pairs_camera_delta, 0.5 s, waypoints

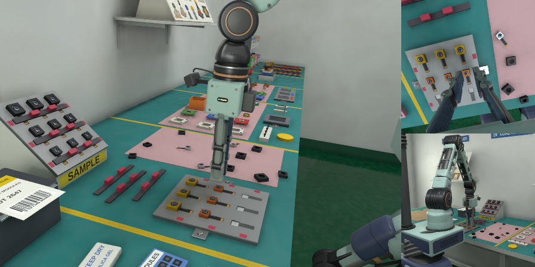R 38 70 625, -9 94 34, 28 -31 91, 24. Base. Camera 330, 8 -94 -34

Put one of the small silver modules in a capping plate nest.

position x=-26 y=-32 z=+74 rotation rx=+1.8 ry=-21.6 rz=-8.0 | base forward=+0 left=+0 turn_left=+0.0
